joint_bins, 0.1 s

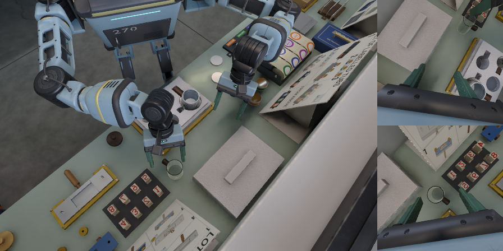R joints 117 7 -78 72 -121 90 66, 657 -16 128, 41 -5 -91, -8 -100 1, 88. L joints 111 53 -67 109 -97 81 13, 555 215 161, 31 -29 -90, -66 -75 1, 70. Torso joints 344. Base. Camera 878 -17 818, -42 13 -90, 27 96 1

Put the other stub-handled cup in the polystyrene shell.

126 126 127 124 127 125 127 204 128 129 128 125 127 130 129 162 129 128 128 128
